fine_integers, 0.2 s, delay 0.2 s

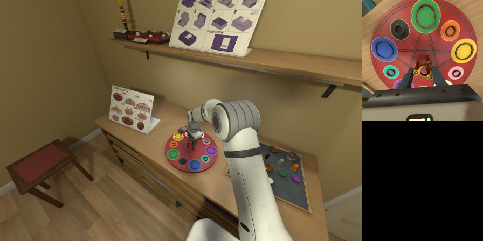R 493 437 81, 1 1 -100, 43 90 1, 48. Base. Camera -6 197 743, 63 42 -65, 55 -83 0
49281,43709,8074,6932,30609,154,4751,0,0,0

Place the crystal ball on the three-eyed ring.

49225,43677,8048,6931,30610,158,6951,-7,0,1
